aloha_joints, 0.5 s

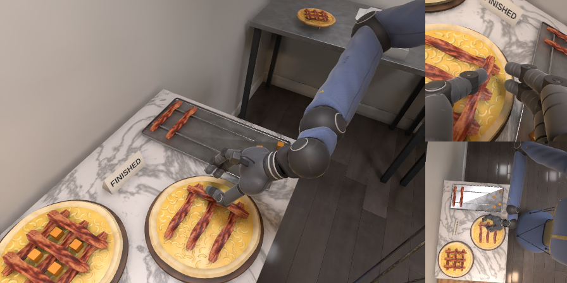R joints 48 32 -96 125 0 -86 158, 600 42 91, 69 11 -72, 40 -88 25, 26, tips 0 -25 177, 15 22 178, -15 24 178. Torso joints 917. Base. Camera 380 442 702, 35 -60 -72, -82 -56 6
[0.840, 0.562, -1.680, 2.174, -0.003, -1.503, 2.754, 0.17, 0.000, -0.025, 0.177, 0.015, 0.022, 0.178, -0.015, 0.024, 0.178, 0.917, 0.000, 0.000, 0.000]

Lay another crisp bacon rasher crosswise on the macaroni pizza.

[0.723, 0.765, -1.389, 2.146, -0.260, -1.003, 2.528, 0.17, 0.000, -0.025, 0.177, 0.015, 0.023, 0.178, -0.015, 0.023, 0.178, 0.917, 0.000, 0.000, 0.001]
